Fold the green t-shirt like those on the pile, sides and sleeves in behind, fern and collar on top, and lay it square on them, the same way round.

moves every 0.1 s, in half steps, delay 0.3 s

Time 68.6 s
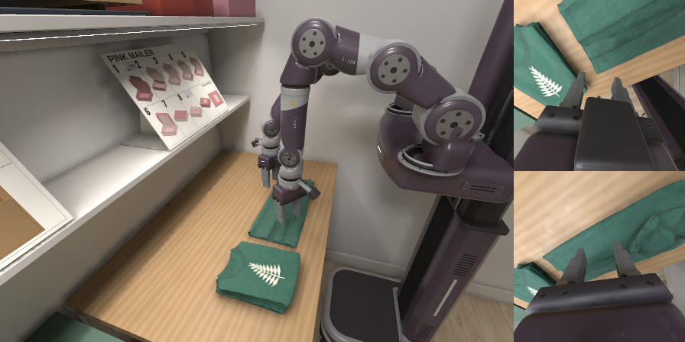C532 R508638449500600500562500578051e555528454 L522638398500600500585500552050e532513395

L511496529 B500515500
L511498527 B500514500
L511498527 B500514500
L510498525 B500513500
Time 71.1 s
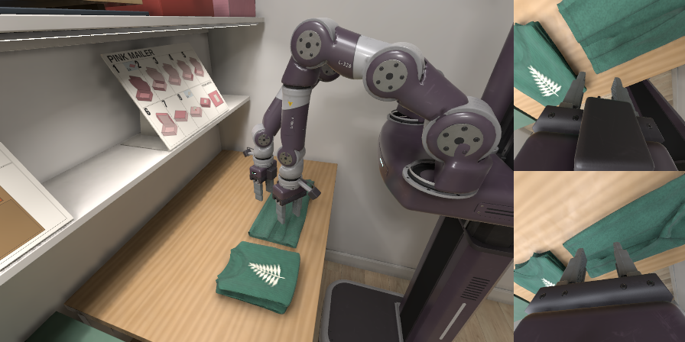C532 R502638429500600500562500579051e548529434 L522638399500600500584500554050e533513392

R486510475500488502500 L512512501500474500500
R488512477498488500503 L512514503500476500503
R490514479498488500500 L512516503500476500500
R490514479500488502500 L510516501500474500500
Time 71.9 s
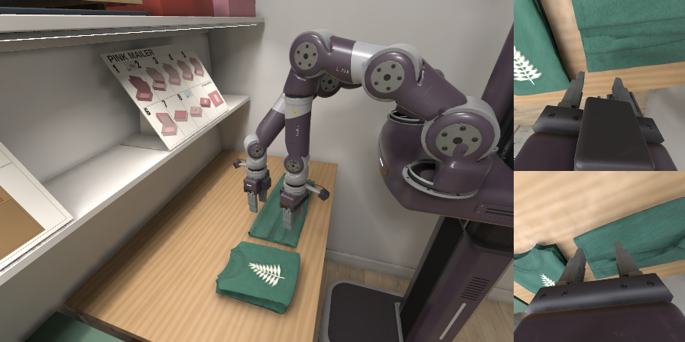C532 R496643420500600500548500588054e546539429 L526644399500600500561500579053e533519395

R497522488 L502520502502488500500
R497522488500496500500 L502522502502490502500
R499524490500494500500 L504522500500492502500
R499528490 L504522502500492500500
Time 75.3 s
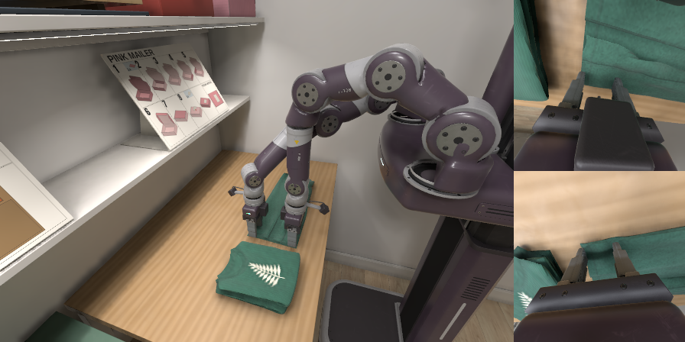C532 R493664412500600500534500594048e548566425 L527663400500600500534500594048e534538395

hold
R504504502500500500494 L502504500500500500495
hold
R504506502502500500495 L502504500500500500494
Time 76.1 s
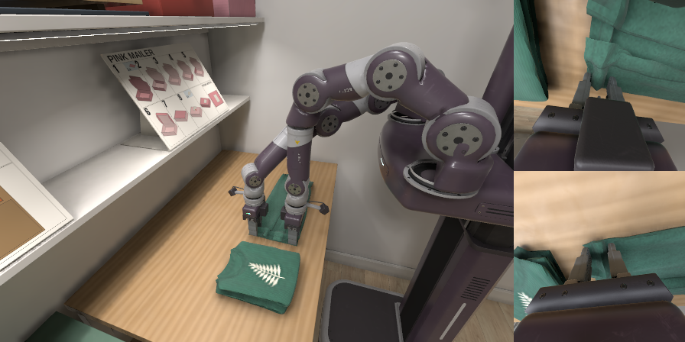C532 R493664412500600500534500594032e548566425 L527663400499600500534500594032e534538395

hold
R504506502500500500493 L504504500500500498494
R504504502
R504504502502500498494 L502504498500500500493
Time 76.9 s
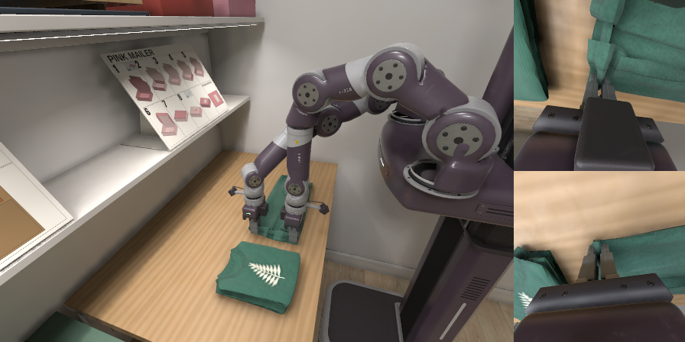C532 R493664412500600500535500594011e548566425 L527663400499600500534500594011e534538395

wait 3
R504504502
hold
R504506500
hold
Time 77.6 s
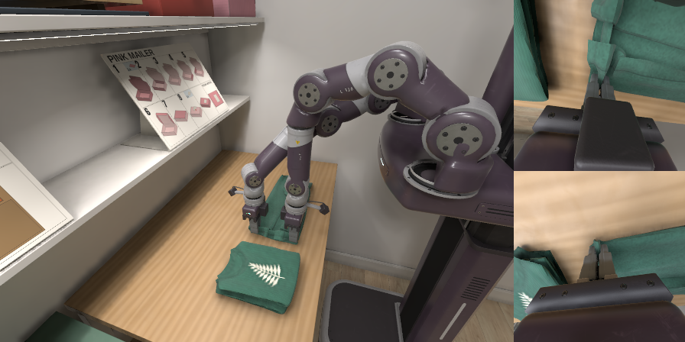C532 R493664412500600500535500594008e548566425 L527663400499600500534500594008e535538394

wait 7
R504504502
hold
R504506502
hold
hold
hold
hold
hold
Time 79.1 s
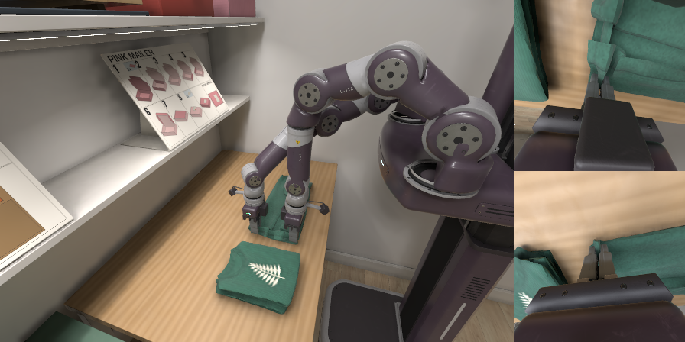C532 R493664412500600500535500594008e548566425 L527663400499600501534500594008e535538394

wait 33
R504502502 L504502500
R504498502 L504498502500500500500
R504490504 L504490504502500502500
R507482507500498500500 L507482505504502504500
R507474509 L509474507505502508500
R507468511 L507470509505500510500
R507466513 L507466511507500509500
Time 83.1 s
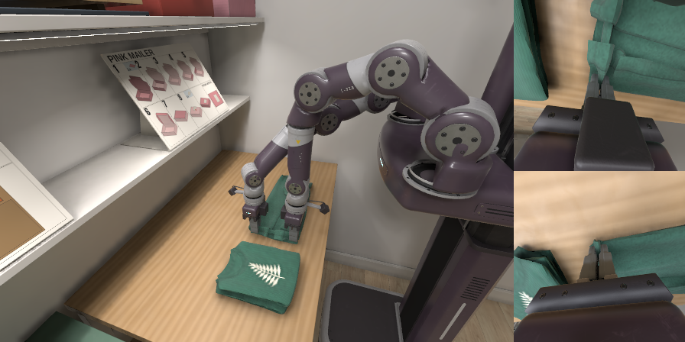C532 R493663412500600500535500594008e547564425 L527662400498600501534499594007e536537394

R505462516 L507464515509500509500
R510462517 L508462517507500507500
R510460521 L510462519507500505500
R510460525 L510462523506500503500
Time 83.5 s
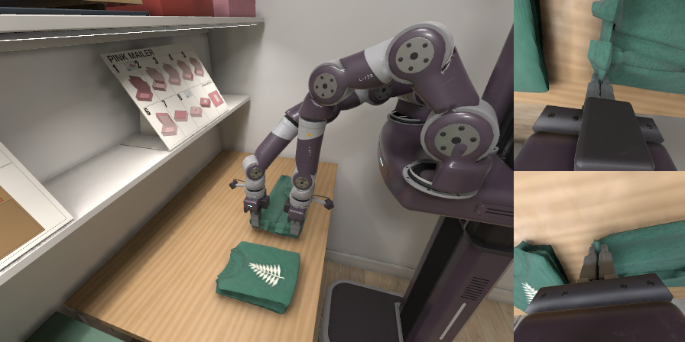C532 R494658415500600500534500594008e546555426 L528656402492600506535498594007e545532390

R510460525 L511462527506500503500
R510464525 L511464527506500503500
R511464527 L511464529506500503500
R513468529 L511468529506500503500
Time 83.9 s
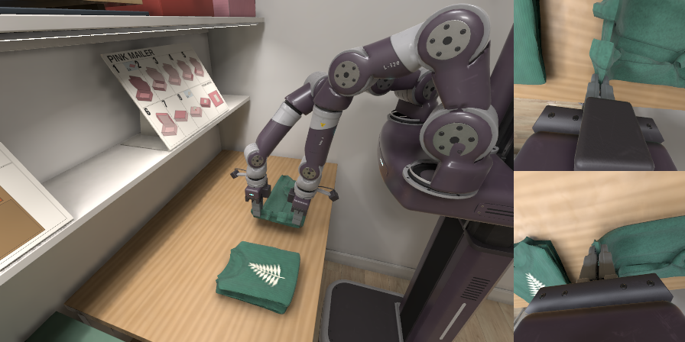C532 R496649419500600500534500594008e546544428 L530648406487599511535494593007e554526387

R513472529 L511472531506500503500
R513476531 L513476533506500503500
R513478533 L513478533504502502500
R513480535502502500500 L513480535504502500500
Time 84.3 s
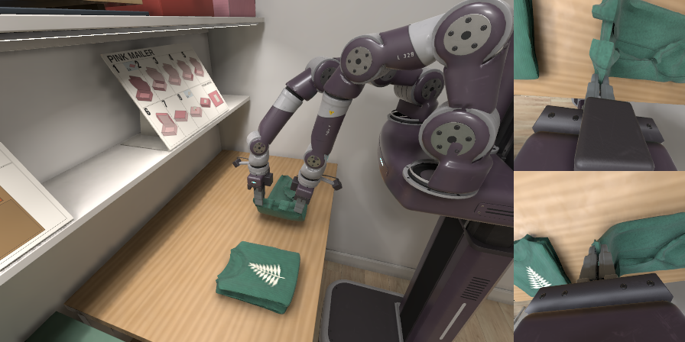C532 R498642425500600500534500594008e547535432 L532641412484597516535491593007e559520387

R514480537 L516482537504500500500
R515482535 L516482539504500500500
R516484537 L518484539504502498500
R514486537500502500500 L516486539506500497500
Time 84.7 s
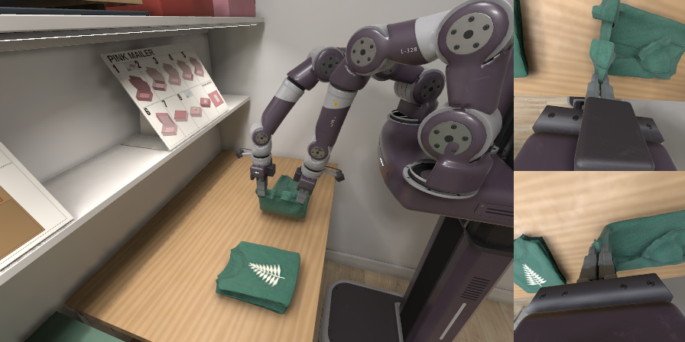C532 R500637432500600500534500594008e548528436 L534636419483597519536488593007e562517389

R514488539 L516488539506500499500
R516490537 L516488539
R516492537500502500500 L516492539504500500500
R516496537 L516496539504500498500
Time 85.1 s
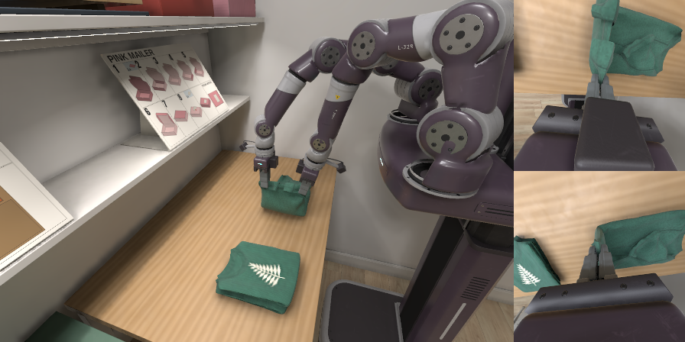C532 R503634441500600500535500594008e549524441 L537633428484596522536485592007e564515393

R514500537502504500500 L516500537
R513502535502504500500 L515502535500502496500
R515506535500504500500 L515506535
R515508535500504500500 L513508535500500496500
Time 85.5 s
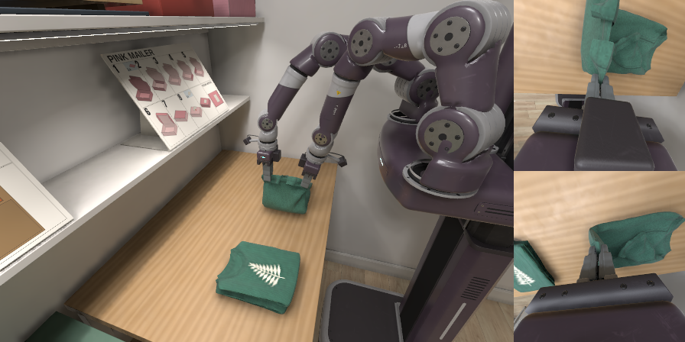C532 R506632449500600500536500593008e551521446 L540632436484596525536482592007e565514398

R513510533500504500500 L515510535
R513510533502504500500 L515510533500500498500
R513512531502504500500 L515512533500502496500
R513514529500506500500 L513514531500502496500
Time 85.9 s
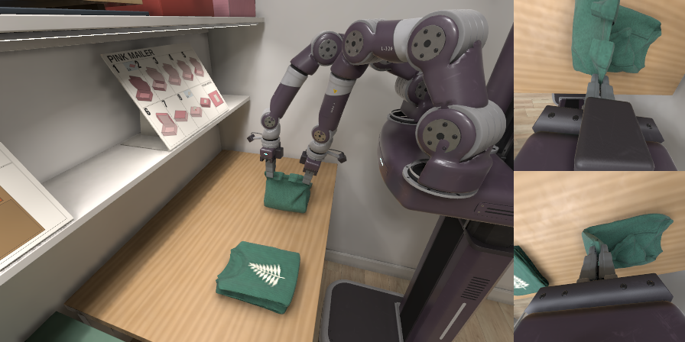C532 R509634457500600500539500592008e551521452 L543633444487596524536482592007e564515407

R513514529 L513512531500500496500
R511514527502504500500 L513512529498500496500
R508514521 L510514525496500498500
R508516519500502500500 L510516521496500498500
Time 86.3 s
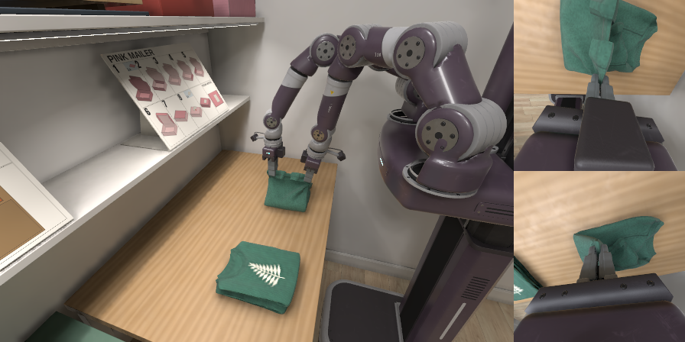C532 R512637464500600500542500591008e551522456 L546637451489597523536482592007e564517414

R510518519500502500500 L510518519496500498500
R508518519502504502500 L508518521494500499500
R508522519 L510522523494500499500
R508528519500502500500 L510526523494500499500
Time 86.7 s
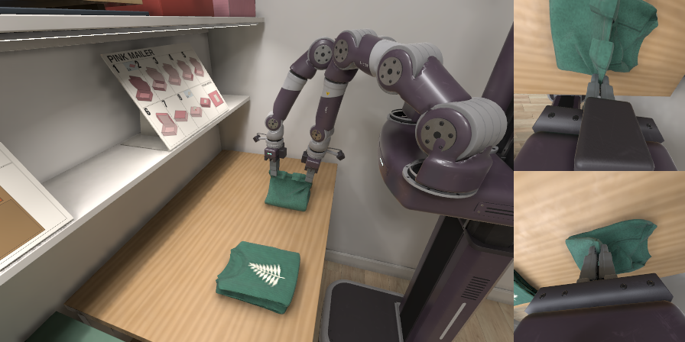C532 R514641470500600500544500590008e551525460 L548640457492598520535484592007e563520422

R508528519500504500500 L510528519496500496500
R508526517 L509526515498500496500
R507520513 L509522511498500498500
R505516510 L507518509498500498500
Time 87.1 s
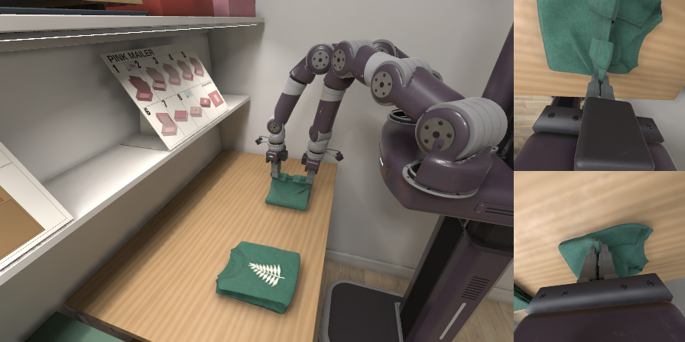C532 R516646474500600500546500589008e551530464 L550646462494599516535488593007e564526426

R503512506500502500500 L505512506
R502508502 L504506504500500500500
L504502500
R500498498502500502500
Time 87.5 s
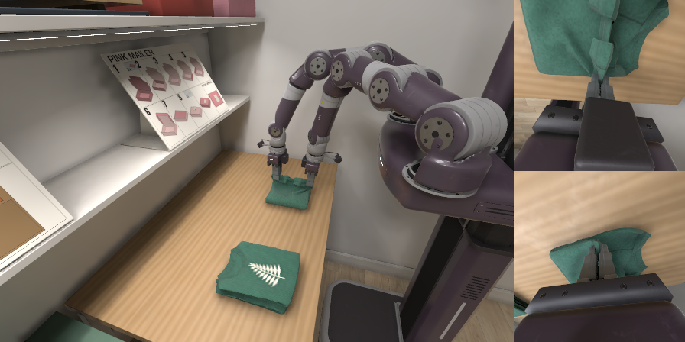C532 R517652478500600500547500588008e551534466 L551651465496599513535490593007e565533428

hold
hold
R502498502 L502500500498500498500
R504502504500502500500 L502502502494500497500
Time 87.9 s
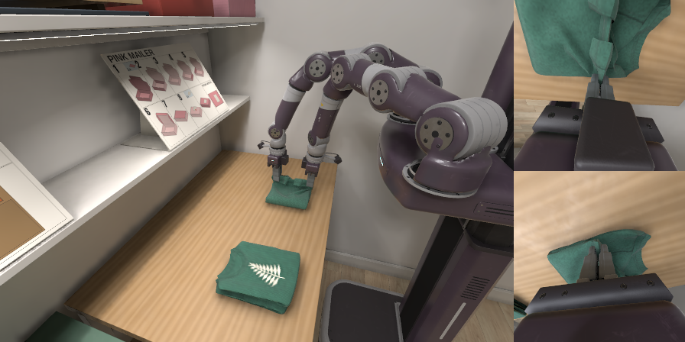C532 R517653478500600500548500588008e551535467 L552652466496599512535490593007e565534429

R505504506 L500504504490500497500
R505504508500502500500 L503504506488500497500
R505506508 L503506506487500495500
R507506507500502500500 L503506506487500495500
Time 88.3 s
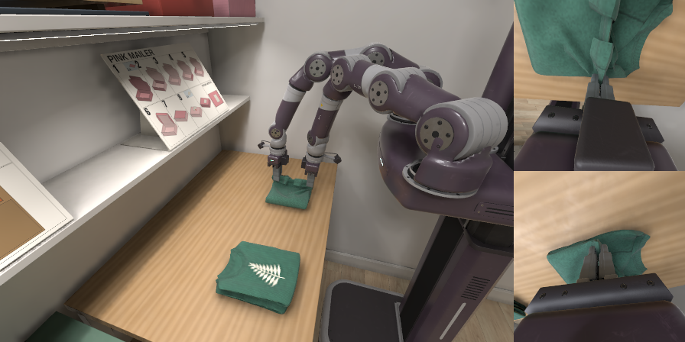C532 R517653479500600500548500588008e551536467 L552653466497599510535492593007e565535429

R507506507 L503504506487500495500
R507506507500502500500 L503504506487500495500
R505506508 L503504506487500495500
R505506508500502500500 L503504506488500497500
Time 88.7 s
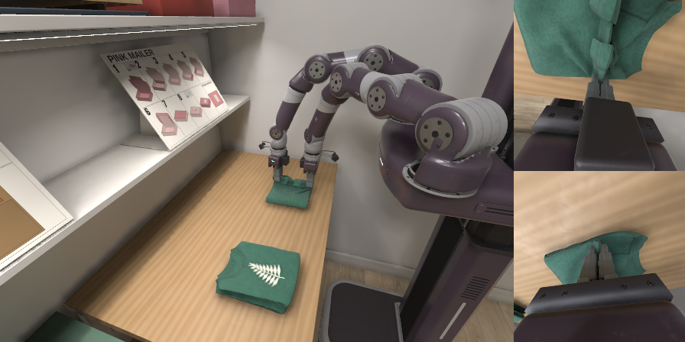C532 R518655481500600500549500587008e551537469 L552654468500600500534500594007e565541430

R507504505 L502504504490500497500
R504502504 L502502502494500497500
hold
L502498498500500500500
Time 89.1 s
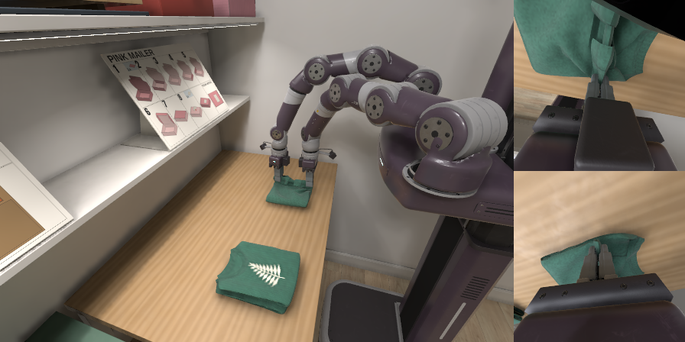C532 R519657483500600500550500586008e551539470 L552656470503599490534509593007e566549431

L502498498
R502498498
hold
hold
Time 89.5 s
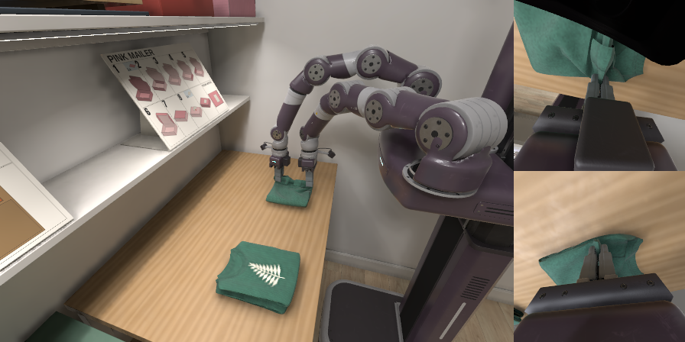C532 R520658484500600500551500586008e552539471 L552656470504599487535511593007e566552431

R502498496 L500498496
R501496494 L499500494
hold
R500498498
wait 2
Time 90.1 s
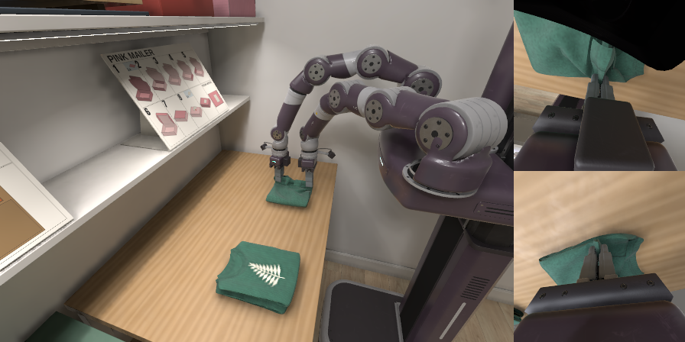C532 R520657483500600500551500586008e552539471 L552656470504599487535511593007e566552431

R502498498
R502498498500502500497 L502498498500500500497
L502498500
R502498500500502500505 L502498502500500500504
R502498502 L502498502
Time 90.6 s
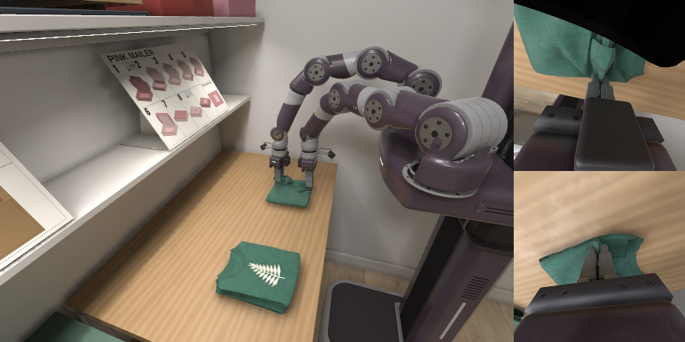C532 R520657483500600500551500586008e551539471 L552656470504599487535511593007e566552431

R502496504502502502505 L502496502500500502508
R502496504502504502500 L502494502
R502496502500504500508 L504494502500500500508
R502496502 L502494502
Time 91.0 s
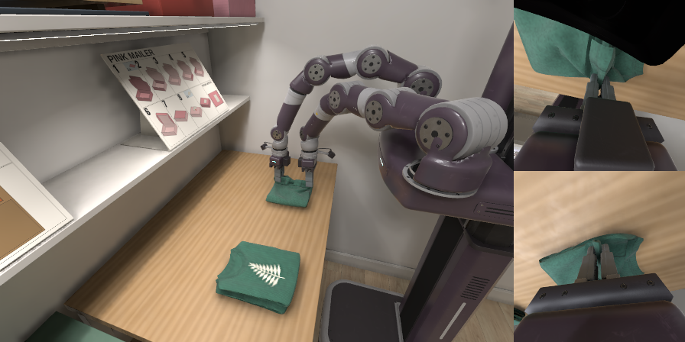C532 R520658484500600499552500586012e552539471 L552656470504599486535511593009e566553431

R500494502500502500503 L502492500502500502504
R500490500 L502490500504500502500
R502486500502502500504 L502486500506500501503
R502480502 L500480500508500503500
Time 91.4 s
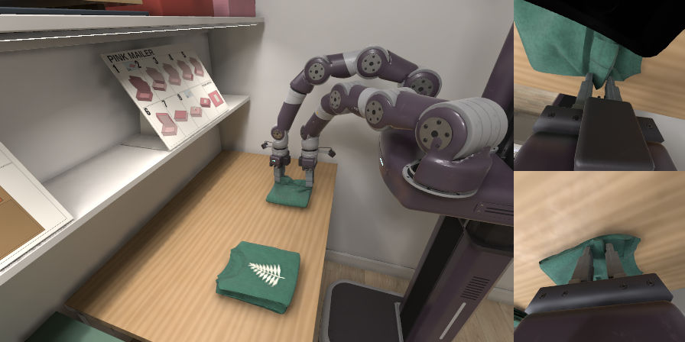C532 R520657485500600500554500584026e552539472 L552655471504599486535512593025e567553431

R500472500500500500503 L500474500510500503503
R500468500 L502470500508500503500
R500466500500502500503 L502466500508500503503
R498464500 L502464500508500501500
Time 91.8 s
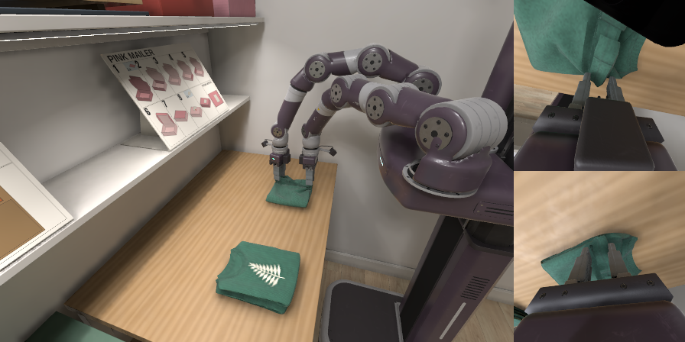C532 R520654486500600500555500584033e552536472 L552653472502600491534508594032e567547431

R498468500 L502470500506500501500
R500476500 L502478500
R502486498 L502486498502500500500
R500492498
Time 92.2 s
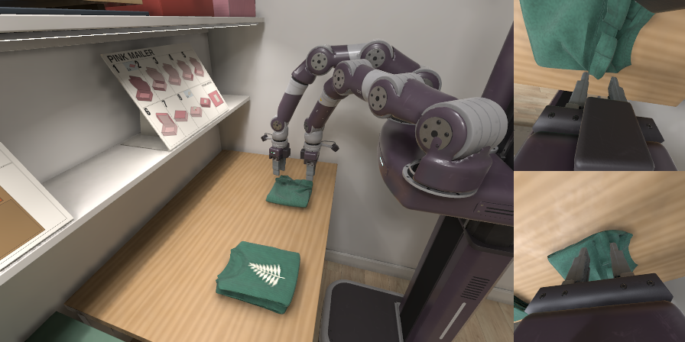C532 R520647486500600500556500583039e553530471 L553646472500600498534502594038e567537430

hold
R502498498
hold
R502498496 L500498496
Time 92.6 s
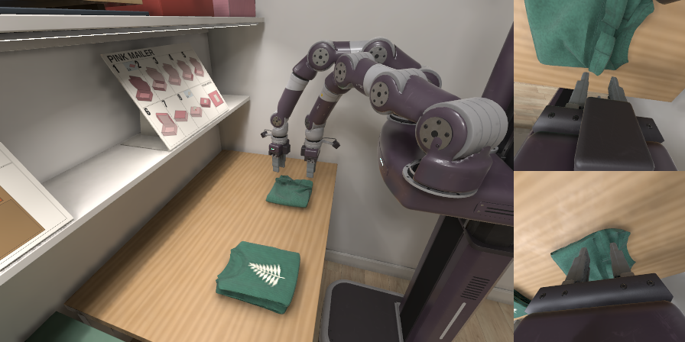C532 R519644486500600500556500583039e554528471 L553643472500600500534500594038e567534430

R499500494502500500500 L497498494502500502500
R497502488504500498493 L493502489504502502493
R496504482506498495500 L488504481508502501500
R494506478506496495492 L486506475510502503492
R494508478508496497500 L483510473510504503500
